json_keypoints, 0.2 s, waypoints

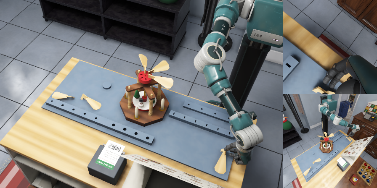R 564 21 856, -12 -57 -81, -15 82 -56, 16, tips 15 31 124, 24 62 126, 6 62 126, -10 41 66, -21 39 60. Base. Camera 1255 -86 1948, -58 -25 -78, -40 92 1
{"arm": {"points": [578.7, 90.0, 953.1, 567.1, 6.5, 865.9, 561.9, 35.8, 845.9], "thumb": [14.6, 31.5, 124.5], "index": [23.9, 62.4, 125.6], "middle": [5.9, 62.3, 125.8], "ring": [-9.8, 40.5, 66.0], "little": [-21.1, 38.8, 59.7]}, "base": [0.0, 0.0, 0.000]}

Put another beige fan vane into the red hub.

{"arm": {"points": [574.4, 83.6, 940.6, 562.4, 0.2, 853.3, 557.2, 29.6, 833.3], "thumb": [14.7, 31.5, 124.4], "index": [23.7, 61.8, 125.5], "ring": [-9.8, 40.7, 65.2], "little": [-20.9, 38.7, 59.7]}, "base": [0.0, -0.2, 0.000]}
